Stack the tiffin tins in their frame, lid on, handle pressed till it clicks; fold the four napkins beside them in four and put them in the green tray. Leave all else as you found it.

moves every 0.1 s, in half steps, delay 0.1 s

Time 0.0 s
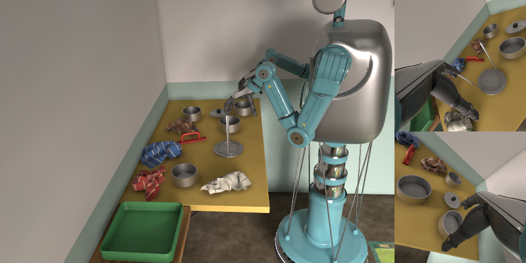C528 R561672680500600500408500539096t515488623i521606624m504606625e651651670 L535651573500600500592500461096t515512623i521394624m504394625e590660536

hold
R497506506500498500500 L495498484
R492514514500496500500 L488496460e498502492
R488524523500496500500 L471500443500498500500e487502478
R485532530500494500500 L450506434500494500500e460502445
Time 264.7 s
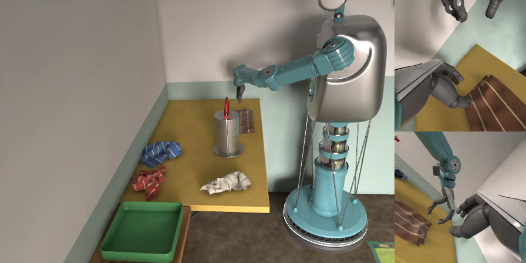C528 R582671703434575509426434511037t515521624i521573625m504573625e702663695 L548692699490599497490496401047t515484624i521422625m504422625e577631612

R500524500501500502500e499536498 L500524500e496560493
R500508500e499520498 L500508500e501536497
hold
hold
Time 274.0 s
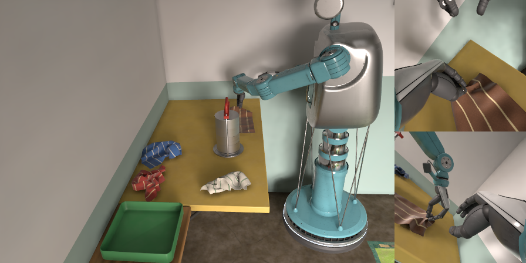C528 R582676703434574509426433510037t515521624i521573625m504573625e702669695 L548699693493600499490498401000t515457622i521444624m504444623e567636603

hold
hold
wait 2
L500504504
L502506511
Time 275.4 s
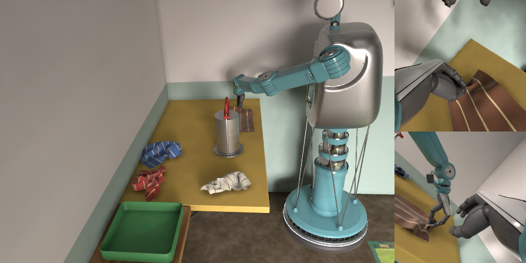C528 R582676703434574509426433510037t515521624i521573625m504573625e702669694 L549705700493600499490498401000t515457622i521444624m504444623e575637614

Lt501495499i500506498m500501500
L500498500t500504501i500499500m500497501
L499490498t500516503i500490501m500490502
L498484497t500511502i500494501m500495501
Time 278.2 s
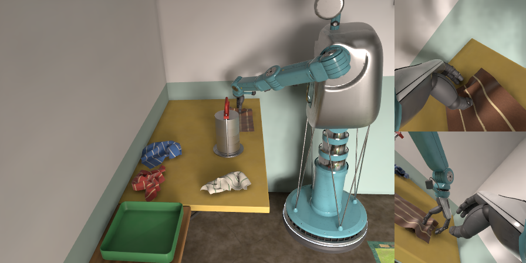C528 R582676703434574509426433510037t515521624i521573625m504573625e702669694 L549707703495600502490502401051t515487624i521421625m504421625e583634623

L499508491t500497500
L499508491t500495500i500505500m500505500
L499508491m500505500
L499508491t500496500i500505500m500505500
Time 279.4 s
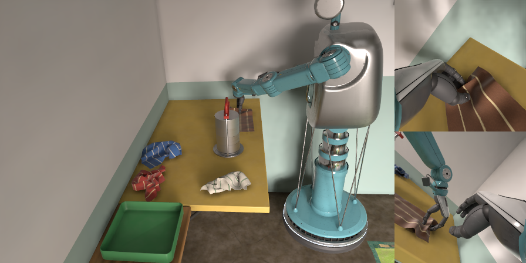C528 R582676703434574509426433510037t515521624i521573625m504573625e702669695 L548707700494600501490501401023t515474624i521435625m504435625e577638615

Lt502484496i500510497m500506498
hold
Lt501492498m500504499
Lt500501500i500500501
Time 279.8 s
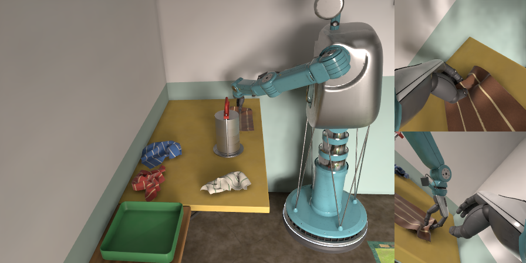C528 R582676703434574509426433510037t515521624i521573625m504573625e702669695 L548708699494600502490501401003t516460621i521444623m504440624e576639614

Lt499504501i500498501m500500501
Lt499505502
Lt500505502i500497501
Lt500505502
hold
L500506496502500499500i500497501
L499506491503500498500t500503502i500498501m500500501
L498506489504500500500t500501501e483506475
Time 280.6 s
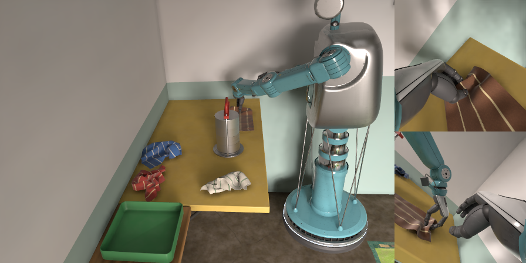C528 R582676703434574509426433510037t515521624i521573625m504573625e702669695 L548708699495600503490502401007t516463623i521441624m504441625e576639614

L498506489504500500500t501494499i500505499m500503499e483504475
L498506489t501488496i499510497m501506498e489504481
L498506489t501488495i499511496m501506497e495504487
L499506491t501490496e498504489
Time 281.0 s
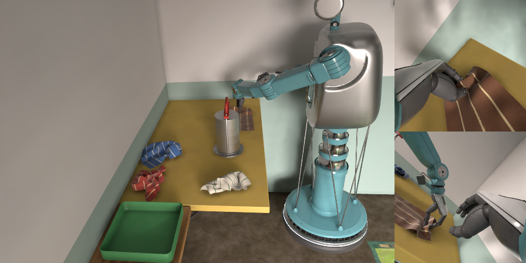C528 R582676703434574509426433510037t515521624i521573625m504573625e702670695 L548708698495600506490505401001t516459622i521443624m504442625e573640609

L499506491m500504498e497504490
Le498502492
L500504496
L501498497500500500500t502490496
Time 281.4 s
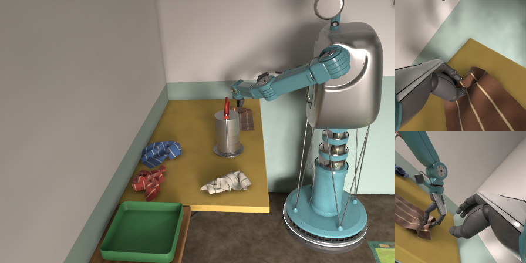C528 R582676703434574509426433510037t515521624i521573625m504573625e702669695 L548708697495600506490506401000t515458622i520443624m504444624e572640608

L501492497
L501484497
L500478496
L500472496
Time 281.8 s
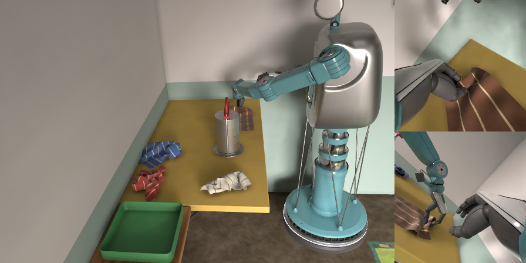C528 R582676703434574509426433510037t515521624i521573625m504573625e702669695 L548706696495600506490506401000t515458622i520443624m504444624e571640606

L500470496
L500468496
L499468494
L500480496
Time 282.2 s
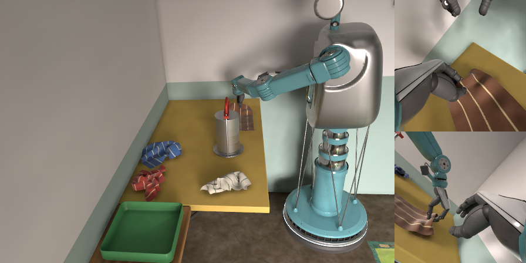C528 R582676703434574509426433510037t515521624i521573625m504573625e702669695 L548700696495600506490506401000t515458622i520443624m504444624e567637603

hold
L500500500
hold
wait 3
L499490491501500502500
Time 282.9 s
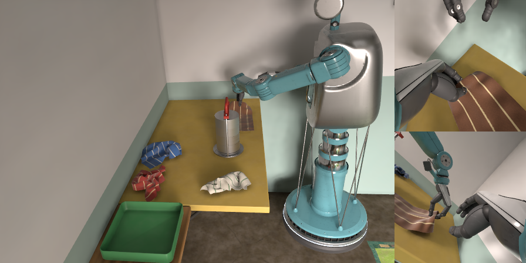C528 R582676703434574509426433510037t515521624i521573625m504573625e702669695 L548697695495600506490506401000t515458622i520443624m504444624e566636602

L499478482501498506500
L497470472502498511500
L497468464503500512500
L497472455504500511500e474484436
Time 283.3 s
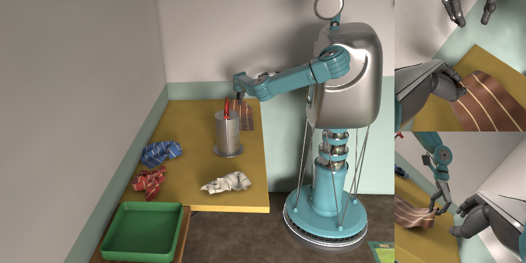C528 R582676703434574509426433510037t515521624i521573625m504573625e702669695 L547693692491599507490506401000t515458622i520443624m504444624e563635596

L497476448505498513500
L498480445506498515500
L499486443505500513500
L498498445504500511500
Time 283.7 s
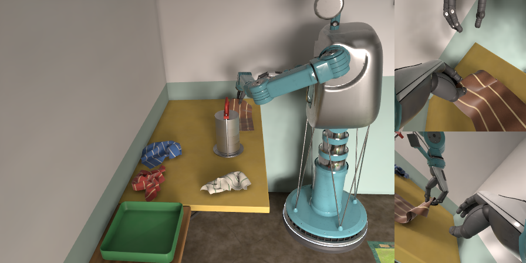C528 R582676703434574509426433510037t515521624i521573625m504573625e702669695 L546688681480597511490509401000t515458622i520443624m504444624e558633581

L497508448503500510500
L497516451502498508500
L495522452500498507500
L496526458499500505500
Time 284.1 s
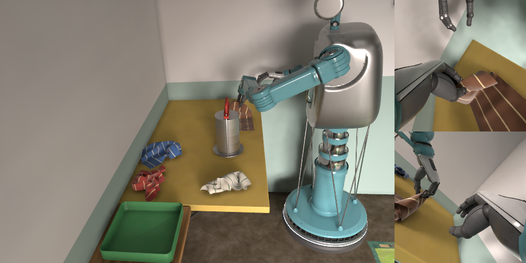C528 R582676703434574509426433510037t515521624i521573625m504573625e702669695 L545689670473595514490512401000t515458622i520443624m504444624e558635568

L497530464497500502500
L496530470494500501500
L498532473494500501500
L497534476494500501500
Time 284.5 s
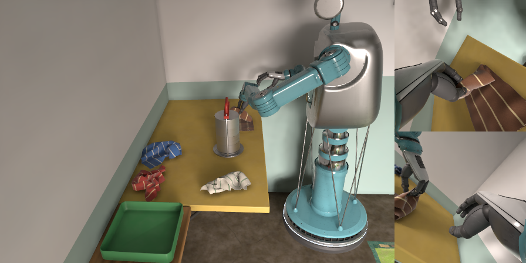C528 R582676703434574509426433510037t515521624i521573625m504573625e702669695 L544694662470595512490509401000t515458622i520443624m504444624e559637562

L498534480493500500500
L496530486493500500500
L499526491493500500500
L501518495494500501500
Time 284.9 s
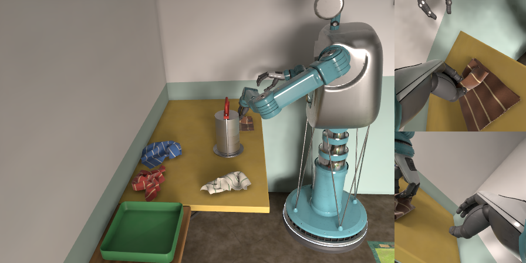C528 R582676703434574509426433510037t515521624i521573625m504573625e702669695 L544701657470595507490504401000t515458622i520443624m504444624e560639561

L501514497494500501500
hold
hold
hold
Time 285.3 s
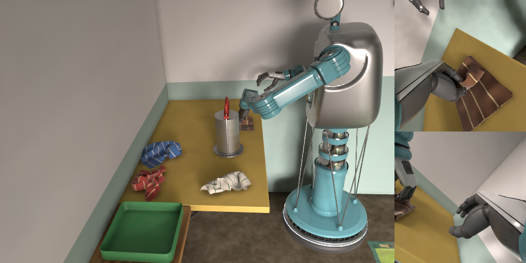C528 R582676703434574509426433510037t515521624i521573625m504573625e702669695 L544705656469595503490500401000t515458622i520443624m504444624e561639562

L499498498494500501500e493488509
L500498496487500501500t501495498i500505498m500501499
L499496494479500501500t500507501i501495500m500493501
L500496488475500501500t500509502i501495501m500494501
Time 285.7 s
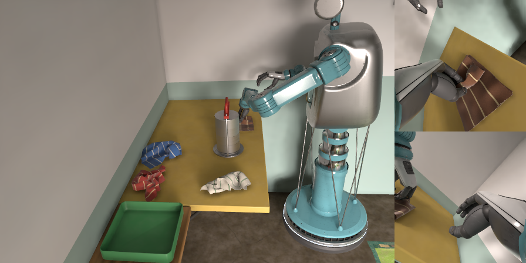C528 R582676703434574509426433510037t515521624i521573625m504573625e702669694 L543704656469595499490495401000t515458622i520443624m504444624e559637563

L498494485474500504500t500516503i501488502m500489502
L499496482474500504500t500509502i500495501m500496501
L497496476480500502500t500510501i500492501m500493501
L497498472t500511500i500490500m500490500
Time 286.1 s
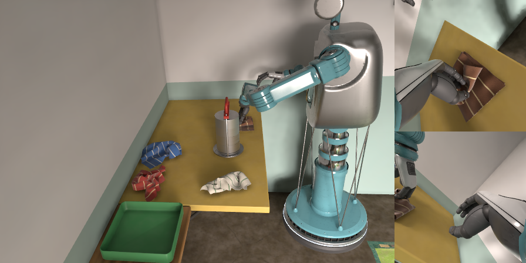C528 R582676703434574509426433510037t515521624i521573625m504573625e702669694 L543703652467592481490477403021t515471624i521434625m504435625e557634569

L497502467497500499500t500514500i500487500m500486500
L497504467i500490500
L498502469
L498502469
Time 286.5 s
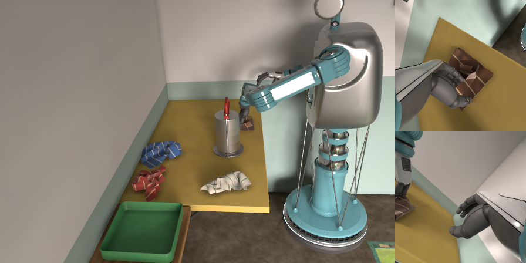C528 R582676703434574509426433510037t515521624i521573625m504573625e702669695 L542703645467592478490473404046t515484624i521423625m504422625e557632564

L497502467
L497502467
L497502467
L498500469
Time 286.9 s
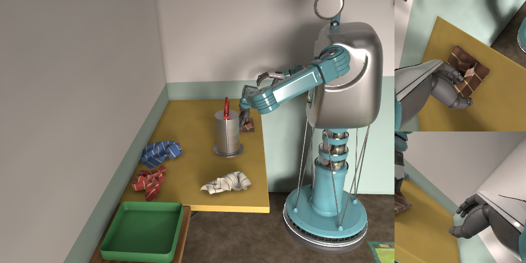C528 R582676703434574509426433510037t515521624i521573625m504573625e702669695 L542704638467592478490473404050t515486624i521421626m504420625e558632558

L500496468501498502500
L505488469502494503500
L511474475505490504500
L517464485509486507500e505490469
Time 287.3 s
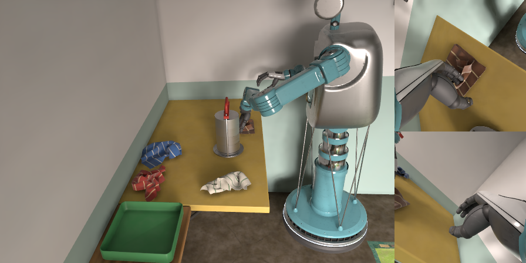C528 R582676703434574509426433510037t515521624i521573625m504573625e702669695 L542703631466591478492474404050t515486624i521421626m504420625e559631551

L517466493510486508500
L514474496506488506500
L506486499502492503500
hold
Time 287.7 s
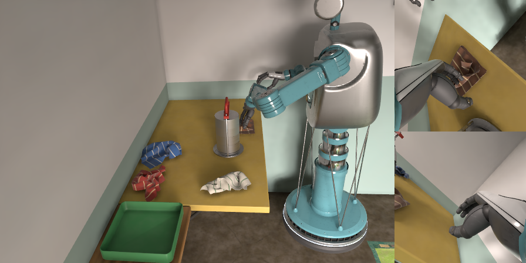C528 R582676703434574509426433510037t515521624i521573625m504573625e702669695 L545696629463591480503479402050t515486624i521421626m504420625e560630545

L500500500
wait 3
L502502499
hold
hold
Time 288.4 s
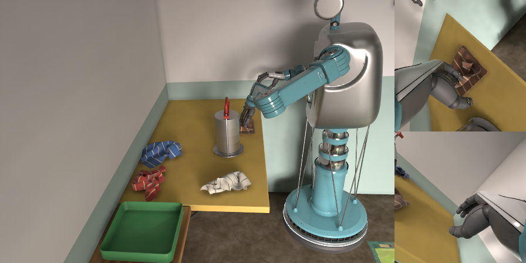C528 R582676703434574509426433510037t515521624i521573625m504573625e702669695 L545695629463591479504479402050t515486624i521421626m504420625e560630545

hold
L500498523503504498500t500499500i500501500m500501500
L502496550504510495500t500498500i500502500m500502500
L502494573508512493500t500495500i500503500
L499496584512512493500t500499500i500501500
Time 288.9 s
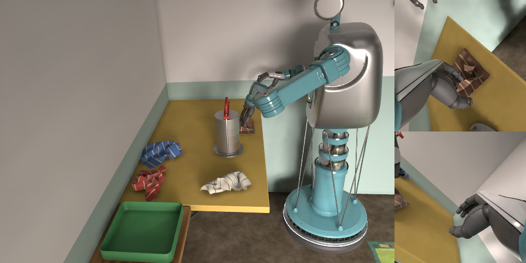C528 R582676703434574509426433510037t515521624i521573625m504573625e702669695 L546695634464592482501481402049t515485624i521421626m504421625e559630549

L497498585515508491500
L494500580515504491500
L491508571517502493500e498510548
L489518560516500495500
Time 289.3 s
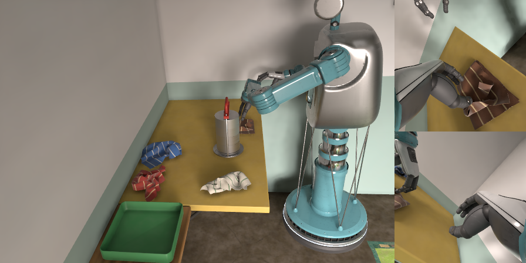C528 R582676703434574509426433510037t515521624i521573625m504573625e702669694 L545695652469595493494490401046t515484624i521423626m504422625e557633561

L488528551515500494500
L489534544513500495500
L493536527510500497500
L497534511
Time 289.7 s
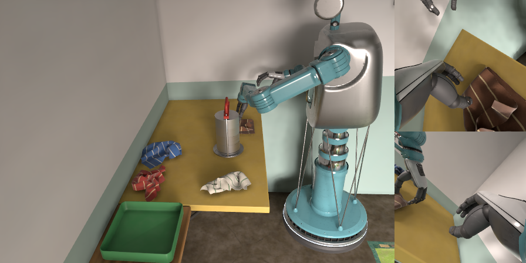C528 R582676703434574509426433510037t515521624i521573625m504573625e702669694 L543700664474597503493501400047t515484624i521423626m504422625e559637570

L499526503
L500520500
L500518500
L500516500
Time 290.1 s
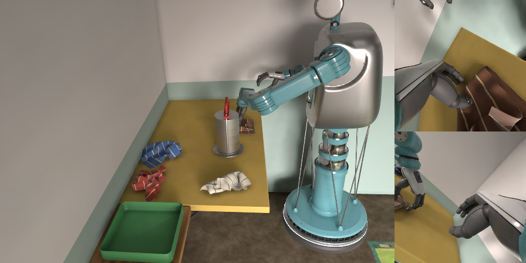C528 R582676703434574509426433510037t515521624i521573625m504573625e702669695 L543706666475597505493503400047t515484624i521423626m504422625e560640571

L502512499
Lt500499500
Lt501498500
L498510497
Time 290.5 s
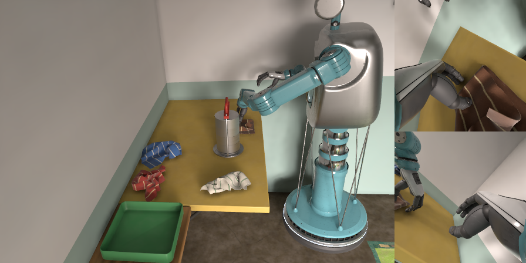C528 R582676703434574509426433510037t515521624i521573625m504573625e702669695 L543707666474596504493503400048t514485624i521423626m504422625e561640572

Lt501497500i500502500m500503500
Lm500501500
L499510494t501492499i500506499m500503499
L499510491t502486499i500510499m500504499
L498510489t502486498i500510498
L499510491t502485498i500510498m500505499
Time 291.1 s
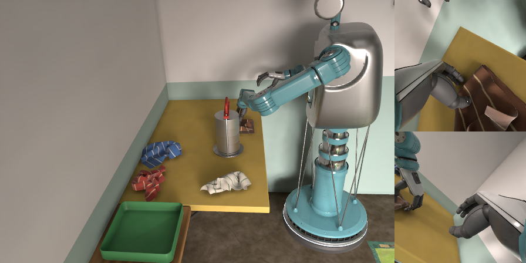C528 R582676703434574509426433510037t515521624i521573625m504573625e702669695 L543707666474596505493503400039t514480624i521426625m504425625e561640571

L499510491i500508498m500505499
L500508493t502490498i500508499m500506499
L500508493t502491498i500508499m500506500
L502506492t502492498i500507499m500505499
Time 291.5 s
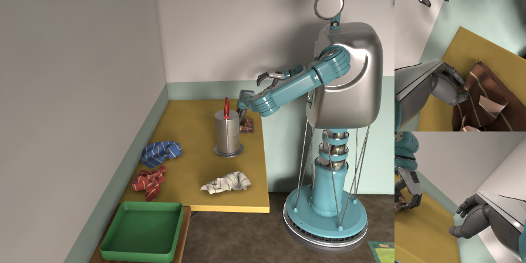C528 R582676703434574509426433510037t515521624i521573625m504573625e702669695 L543708664474596505493503400017t515466622i521436623m504431624e561641570

L501508490t501494499i500507499m500504500
L501506490500500500500t501495499i500507499m500504500
L498506489m500504500
L498508489500500500500t500495499i500507499m500504500
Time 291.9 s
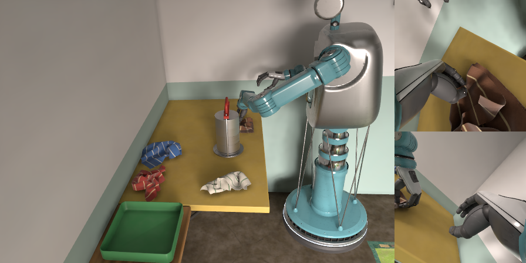C528 R582676703434574509426433510037t515521624i521573625m504573625e702669695 L543708663474596506493504400005t516459620i521441623m504437624e561641569

L498508489500500500500m500504499
L500506488502500499500t500496499i499506498
L500508488t500495499i499507498m500504500
L499508491m500503500
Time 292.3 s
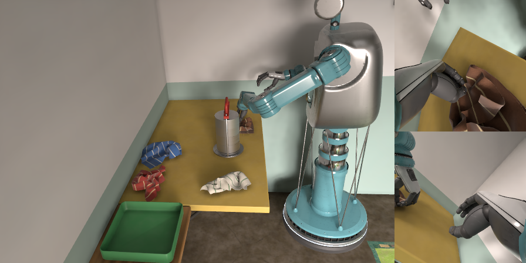C528 R582676703434574509426433510037t515521624i521573625m504573625e702669695 L543708662474596508493506400000t516457620i521443624m504441623e561641567

L498508489500500500500t501494499
L498508489t501493498i500509498m500503499
L498508489500500500500i500509497
Lt501493497i500510497m500504499
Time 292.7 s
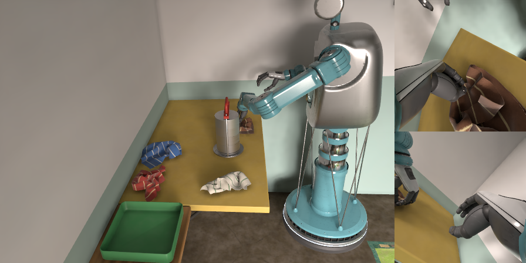C528 R582676703434574509426433510037t515521624i521573625m504573625e702669695 L543708661474596509493507401000t516457621i520443624m504442624e561641565

Lt501492497
Lm500504499
Li500510497
Lt501491497
Li500511496m500504498
hold
Lt500490496i499511496
hold
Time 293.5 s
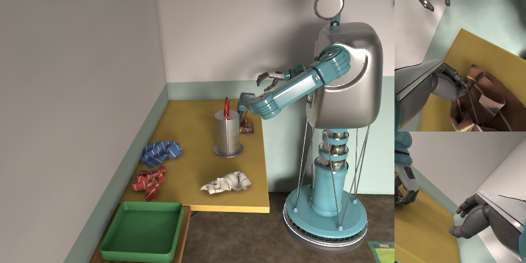C528 R582676703434574509426433510037t515521624i521573625m504573625e702669695 L543707661474596510492508401000t516457622i521444625m504444624e561641565

hold
L499504494
L499496494
L500484493m501504499
L501474495t500492497i500509497
L500464493t500497499i500506498m500502500
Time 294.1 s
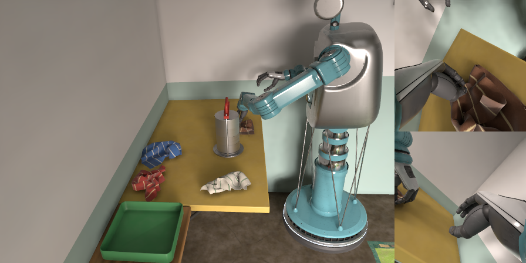C528 R582676703434574509426433510037t515521624i521573625m504573625e702669695 L543706660474596509492507401000t516458622i521444625m504444624e561640564

L504456491497496499500t499499500i500505499m500501500
L505452485493492500500
L509450481491488501500e490474487
L513448478493486500500t500496499m500502499
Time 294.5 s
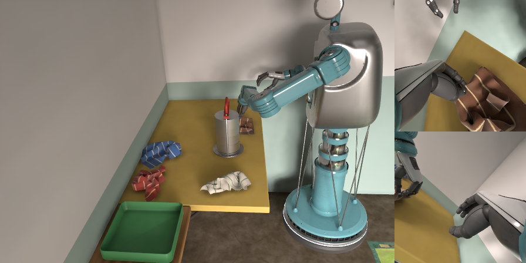C528 R582676703434574509426433510037t515521624i521573625m504573625e702669695 L543697657474596506495505400000t516459623i521445625m504444625e559637561

L515448477493484500500t500495499i499505498
L517446478495482496500t500496499i499504498
L520442479497478495500t500495498i499505498
L527442479500474496500t500493498i500507498m500503499
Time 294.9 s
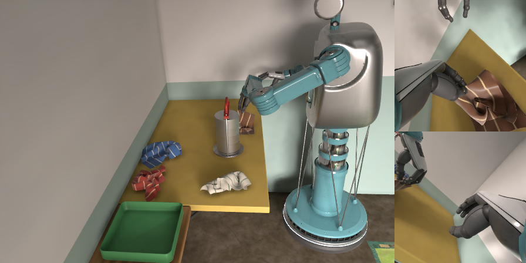C528 R582676703434574509426433510037t515521624i521573625m504573625e702669695 L546686653475597499507500400000t516459623i521445625m504445625e558632557

L530444480501474495500t501491497i500508497
L528456484501476495500t501490496i499509496m500504498
L521470488500482496500t501487495i499510496m500505498
L511484496t501489496i499509496m500504498
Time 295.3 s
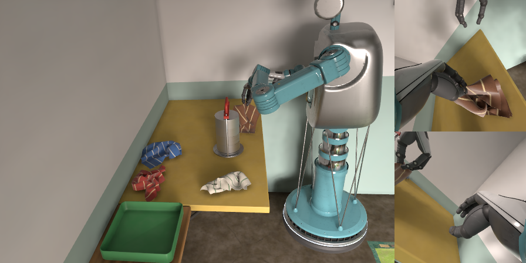C528 R582676703434574509426433510037t515521624i521573625m504573625e702669695 L552674648479598495526500403000t516459623i521446625m504445625e557630555

L503494501500498500500t500495498i500506498m500502499
Lt500496499i499505498m500501500
L500500500
hold
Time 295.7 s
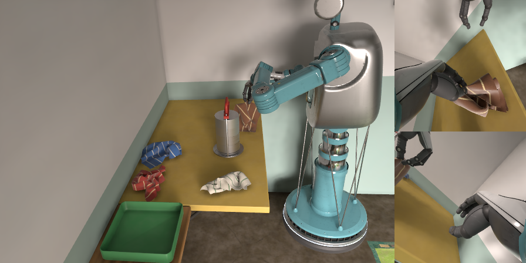C528 R582676703434574509426433510037t515521624i521573625m504573625e702669695 L554672647480598494530500404000t516459623i521445625m504446625e557629555

hold
hold
hold
hold
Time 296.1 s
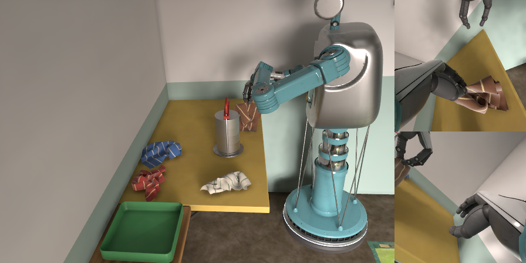C528 R582676703434574509426433510037t515521624i521573625m504573625e702669695 L554672647480598494529500404000t515460623i521446625m504445625e557629555

hold
hold
hold
hold
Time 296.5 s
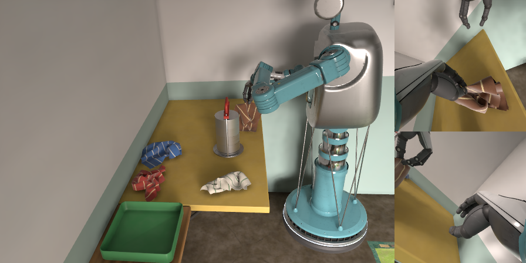C528 R582676703434574509426433510037t515521624i521573625m504573625e702669695 L554672647480598494529500404000t515460623i521446625m504445625e557629555

hold
hold
hold
hold
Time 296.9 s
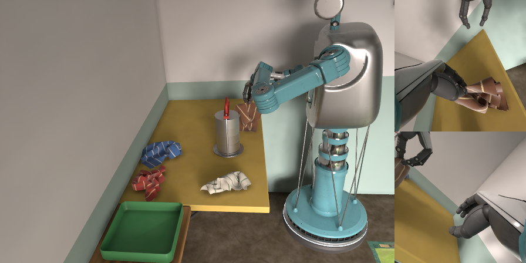C528 R582676703434574509426433510037t515521624i521573625m504573625e702669695 L554672647480598494529500404000t515460623i521446625m504445625e557629555

hold
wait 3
L498492501504494500500
L496480500512486500500
L493470500517480501500
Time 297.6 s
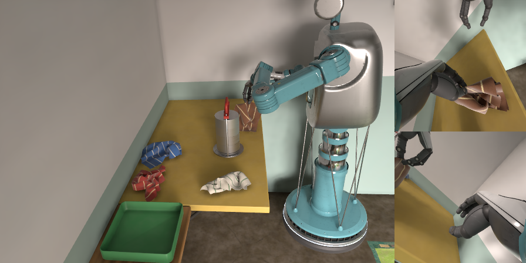C528 R582676703434574509426433510037t515521624i521573625m504573625e702669695 L554672648480598495531501405000t515460623i521446625m504445625e557630555

L492464502520478502500
L492462502521478504500
L494462501522478506500e503502494
L498462501521476508500
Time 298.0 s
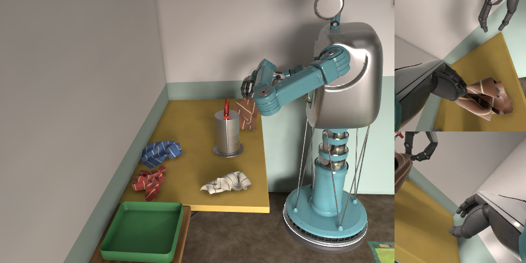C528 R582676703434574509426433510037t515521624i521573625m504573625e702669695 L552664648479598506545515412000t515460623i521446625m504445625e558631553

L501462502521478508500
L504462502521480508500
L503464501522480510500
L501466502522480513500
